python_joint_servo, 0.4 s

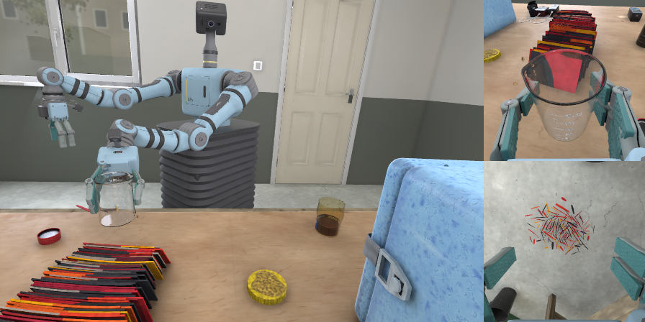R joints 70 0 45 0 -115 0, 553 -212 82, 0 0 -100, 0 100 0, 120. L joints 50 -4 56 -60 -71 -118, 630 361 88, 48 78 -40, 85 -53 -1, 70. Torso joints 202. Camera 838 848 332, -75 -59 -30, -63 77 5
right.servo_j([1.219, -0.001, 0.790, -0.002, -2.009, 0.000])
right.gripper.move(0.120)
left.servo_j([0.864, -0.067, 0.977, -1.053, -1.234, -2.058])
left.gripper.move(0.070)
torso.move(0.202)

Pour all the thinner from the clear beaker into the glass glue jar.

right.servo_j([1.219, 0.000, 0.790, 0.000, -2.010, 0.000])
left.servo_j([0.863, -0.081, 0.835, -1.089, -1.137, -1.938])
left.gripper.move(0.061)
